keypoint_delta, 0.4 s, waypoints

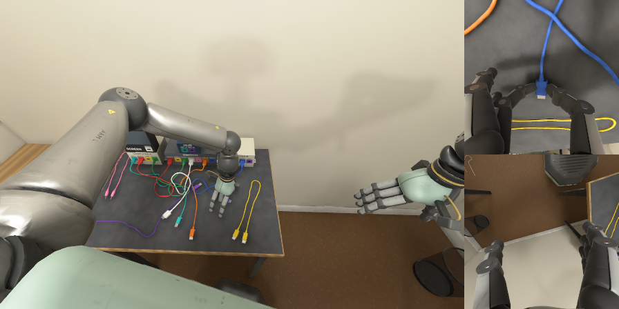R 413 431 194, 0 100 0, -97 0 26, 126, tips 0 -75 145, 23 74 147, 0 74 147, -23 74 147. L -28 688 361, -6 100 -7, 51 9 86, 12, tips 0 15 143, 23 -78 145, 0 -15 146, -23 -77 145. Base. Camera 706, 0 75 67, 100 0 0

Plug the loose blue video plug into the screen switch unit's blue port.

R500500500500500499500500500i500500500m500500500r500500500 L499498500495499490508502511t500500499i500500500m500501500r500500500 B500500500
